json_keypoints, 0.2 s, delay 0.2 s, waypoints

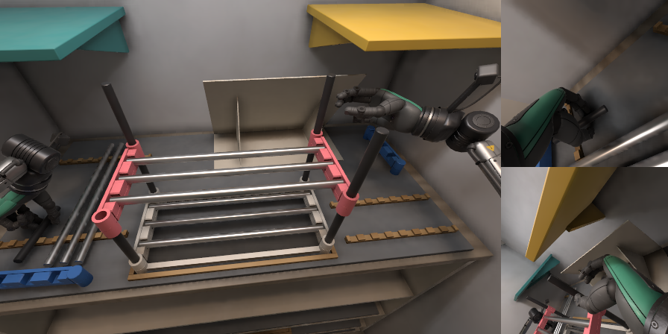R 518 -252 276, 0 100 -3, 100 0 -1, 28, tips 15 25 124, 24 68 126, 6 68 125, -10 40 66, -21 40 59. L 465 453 30, -10 -6 -99, 2 -100 6, 27, tips 15 -26 124, 24 -68 126, 6 -68 125, -10 -40 66, -22 -39 59. Base. Head -6 40. Camera 113 -8 506, 72 -8 -69, -10 -99 1
{"right": {"points": [518.8, -371.9, 279.1, 494.4, -252.1, 275.8, 542.1, -251.9, 275.5], "thumb": [15.0, 25.4, 124.3], "index": [24.2, 68.1, 125.8], "middle": [6.0, 68.1, 125.3], "ring": [-9.8, 40.1, 66.0], "little": [-21.3, 39.6, 59.0]}, "left": {"points": [476.8, 460.2, 149.3, 465.4, 429.8, 31.4, 464.5, 476.9, 28.7], "thumb": [15.1, -25.6, 124.5], "index": [23.6, -67.8, 125.5], "middle": [6.0, -67.8, 124.9], "ring": [-9.7, -40.5, 65.9], "little": [-21.7, -39.5, 59.3]}, "base": [0.0, 0.0, 0.000], "head": [-0.101, 0.699]}

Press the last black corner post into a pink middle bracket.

{"right": {"points": [519.1, -372.0, 278.6, 494.0, -252.2, 275.8, 542.3, -251.9, 275.6], "thumb": [15.9, 24.7, 124.0], "index": [24.2, 68.2, 125.8], "middle": [6.0, 68.2, 125.3], "ring": [-9.8, 40.3, 64.9], "little": [-21.1, 39.6, 59.0]}, "left": {"points": [477.5, 460.0, 149.5, 465.1, 434.7, 31.4, 464.9, 471.8, 29.3], "thumb": [15.1, -30.6, 124.4], "index": [23.6, -61.7, 125.6], "middle": [6.0, -63.8, 124.9], "ring": [-9.7, -40.5, 66.1], "little": [-21.3, -39.4, 58.7]}, "base": [0.1, 0.0, 0.001], "head": [-0.096, 0.699]}
